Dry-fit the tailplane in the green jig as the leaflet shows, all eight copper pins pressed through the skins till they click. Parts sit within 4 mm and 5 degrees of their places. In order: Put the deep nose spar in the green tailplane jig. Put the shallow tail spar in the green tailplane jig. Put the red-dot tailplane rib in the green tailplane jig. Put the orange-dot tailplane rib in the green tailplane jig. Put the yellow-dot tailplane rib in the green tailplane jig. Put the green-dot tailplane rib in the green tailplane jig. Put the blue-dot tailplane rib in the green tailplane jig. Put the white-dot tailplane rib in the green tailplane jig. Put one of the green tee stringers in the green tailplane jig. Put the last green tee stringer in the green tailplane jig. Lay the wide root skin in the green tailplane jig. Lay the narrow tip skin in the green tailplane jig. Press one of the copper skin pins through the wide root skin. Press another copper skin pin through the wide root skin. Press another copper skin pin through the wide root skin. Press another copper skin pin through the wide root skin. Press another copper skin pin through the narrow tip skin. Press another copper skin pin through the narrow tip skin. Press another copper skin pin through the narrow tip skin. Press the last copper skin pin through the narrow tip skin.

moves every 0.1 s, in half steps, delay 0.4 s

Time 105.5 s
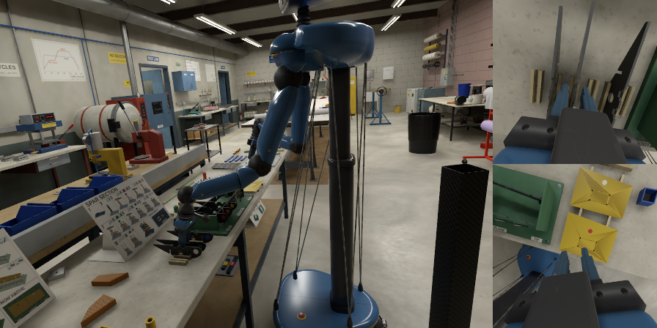C514 R495607709466594494483500599026e565581658 L419652530480598506527500596026e506574543

hold
hold
L500496500
L500488500
L500470500
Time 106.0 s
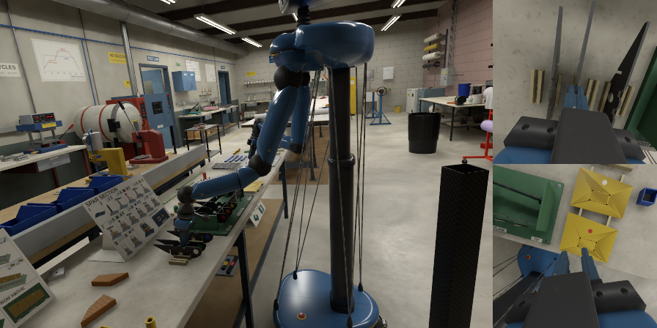C514 R495607709466594494483500599026e565581658 L419652530480598506527500596004e506574543

L502448501
L504430505
L505420514
L509428532
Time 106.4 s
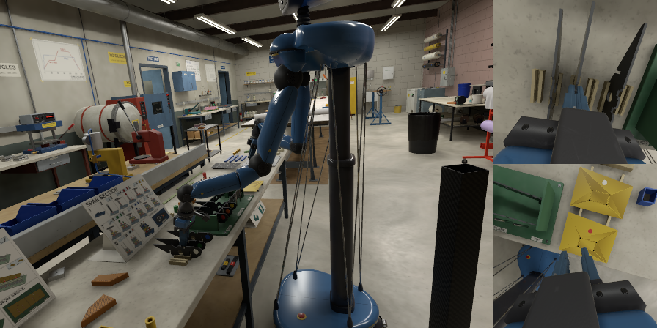C514 R495607709466594494483500599026e565581658 L418650530480598506527500596004e506574543

L519448557
L527468581
L530482596
L534490604
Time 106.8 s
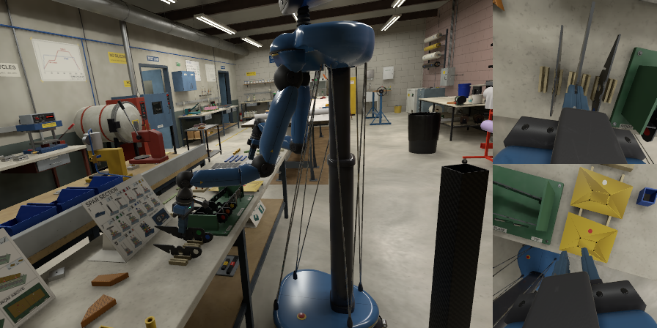C514 R495607709466594494483500599026e565581658 L419634532480598506527500596004e509576544

L535494607
L536494605
L536494605
L535494607
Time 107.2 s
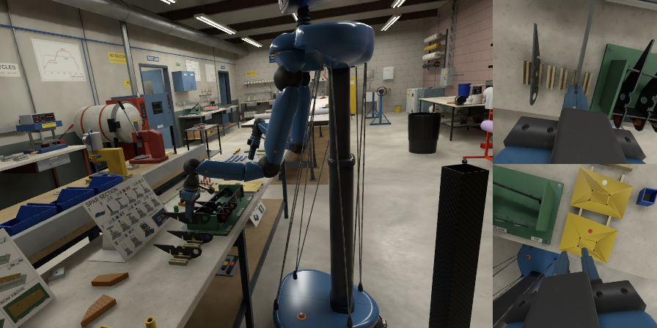C514 R495607709466594494483500599026e565581658 L425628550480598505527500596004e516578549

L533496605
L533500605
L534504604
L536506605
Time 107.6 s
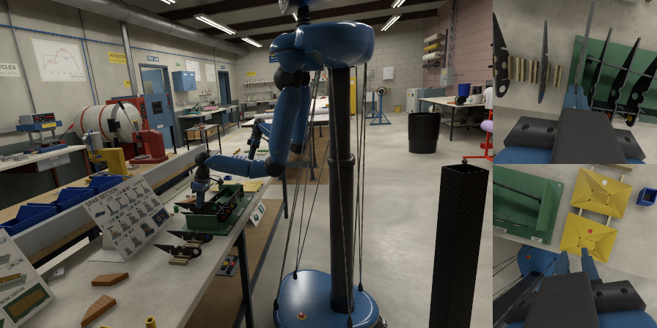C514 R495607709466594494483500599026e565581658 L433627573480598505527500596004e522579553

L535508607
L533506605
L533506605
L533506603500500500500
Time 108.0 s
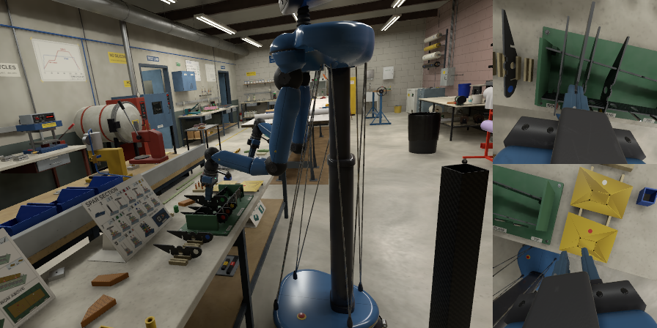C514 R495607709466594494483500599026e565581658 L441627596480598505527500596004e524579558

L531506594
L525504577
L515502549
L508500526
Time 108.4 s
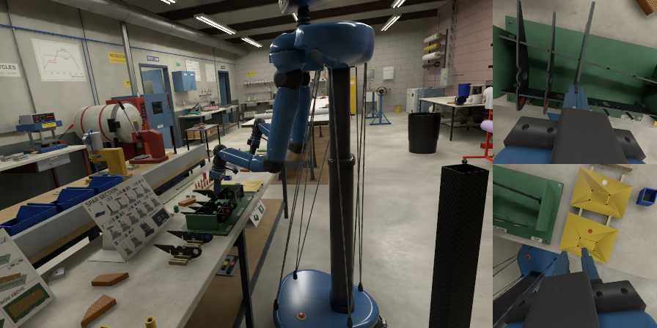C514 R495607709466594494483500599026e565581658 L448629620480598505527500596004e522578565

L504500508
hold
hold
L500498500
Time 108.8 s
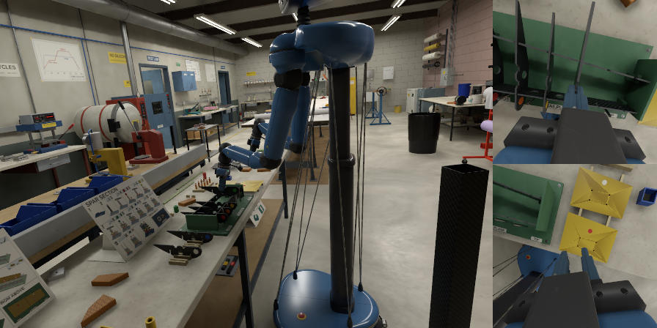C514 R495607709466594494483500599026e565581658 L453630634480598505526501596004e519576572

hold
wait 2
L500504500
L498508499
L498518499
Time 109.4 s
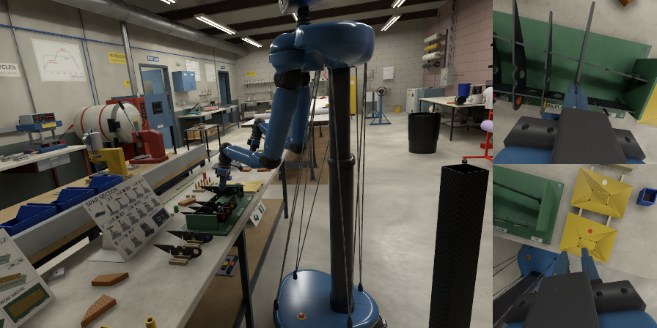C514 R495607709466594494483500599026e565581658 L453630635480598505527500596004e519576573

L500526500
L500532500
L500534500
L500530500
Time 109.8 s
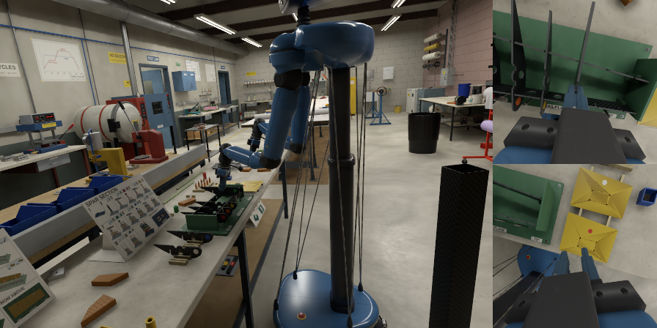C514 R495607709466594494483500599026e565581658 L453631635480598505527500596004e519576573

L501526498
L501522498
L500520500
L500520503
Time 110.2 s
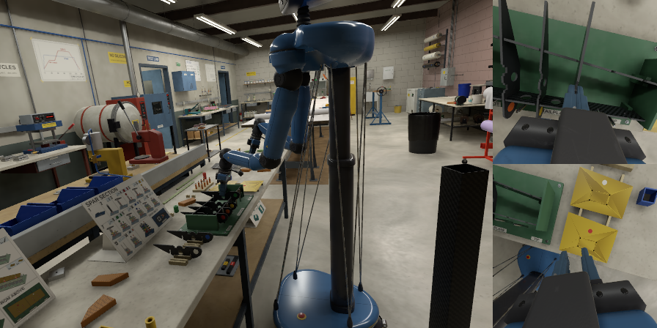C514 R495607709466594494483500599026e565581658 L453638635480598505527500596004e519576573

L502518501
L502512501
L500508500
L499504502
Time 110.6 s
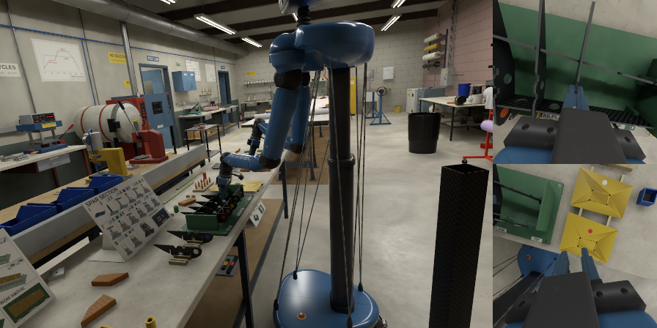C514 R495607709466594494483500599026e565581658 L453643634480598505527500596004e519576573

hold
hold
hold
hold
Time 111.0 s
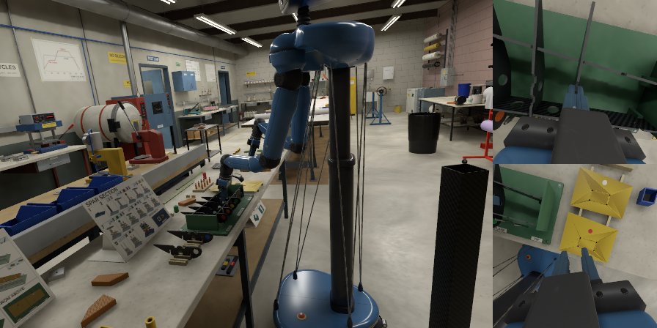C514 R495607709466594494483500599026e565581658 L453646634480598505527500596004e519575574

L499500502
hold
hold
hold
L500500500
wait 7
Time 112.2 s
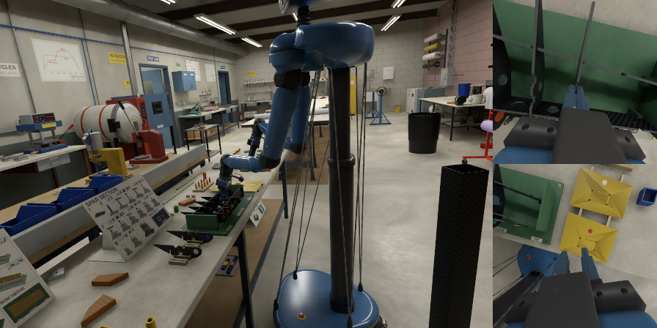C514 R495607709466594494483500599026e565581658 L453646634480598505527500596004e519575574

L500500500500500500522
hold
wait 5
L500496500
L502490501
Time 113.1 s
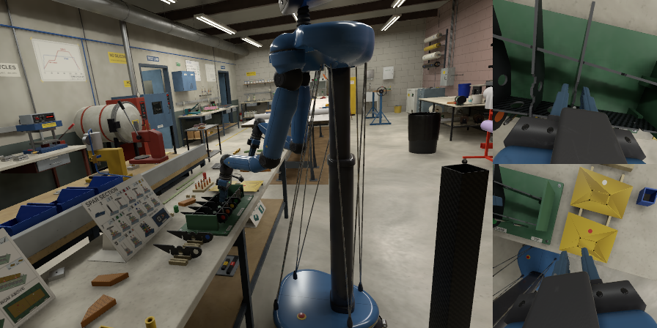C514 R495607709466594494483500599026e565581658 L453646634480598505527500596026e519575574

L500472500
L498454493
L492448474
L485452454
L478466430
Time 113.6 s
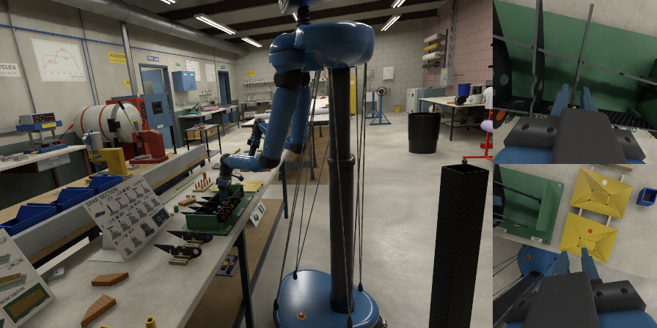C514 R495607709466594494483500599026e565581658 L453644635480598505527500596026e519575574

L471482410
L468490403
L467492402
L467492402
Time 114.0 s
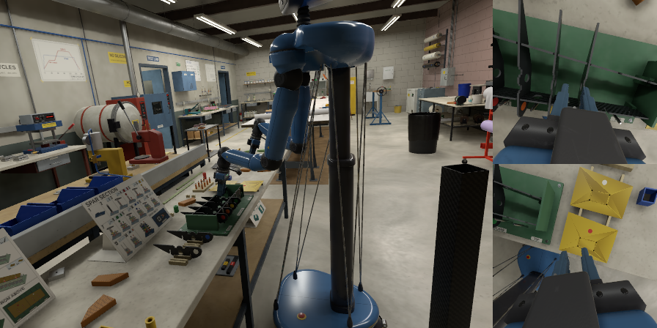C514 R495607709466594494483500599026e565581658 L450633627480598506527500596026e520577570

L467494402
L467500402
L467504402
L468508403
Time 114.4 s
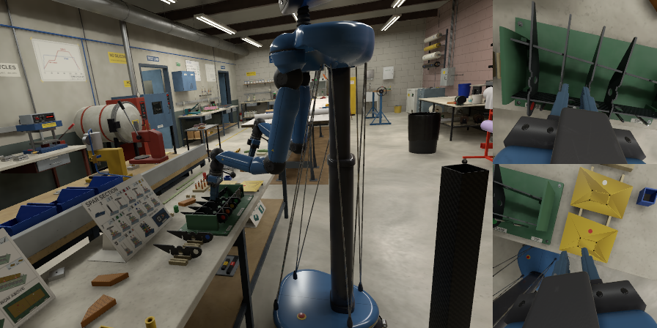C514 R495607709466594494483500599026e565581658 L443631606480598506527500596026e523579562

L468512403
L467514402
L467514402
L469514409
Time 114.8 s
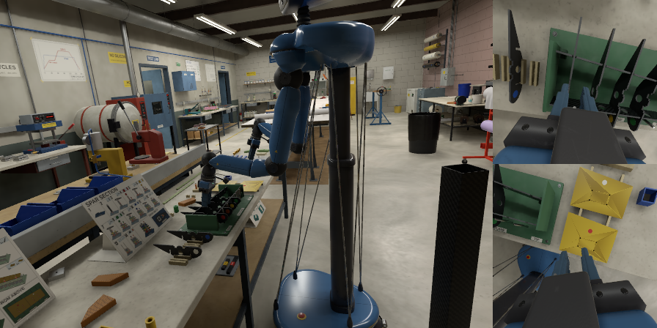C514 R495607709466594494483500599026e565581658 L436631585480598506527500596026e523579556

L472512418
L480508437
L487504460
L495502484
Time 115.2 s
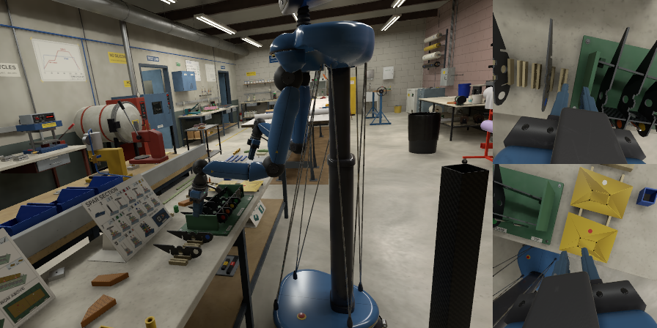C514 R495607709466594494483500599026e565581658 L429634563480598506527500596026e521579553

hold
L500498500
hold
hold
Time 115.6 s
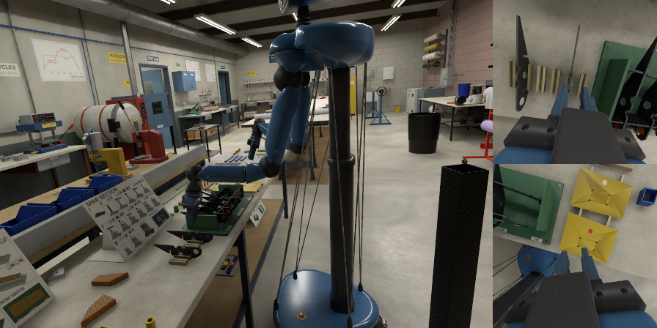C514 R495607709466594494483500599026e565581658 L425636551480598506527500596026e517578550

L498512496
L498528493
L497544490
L497554488
L499552492
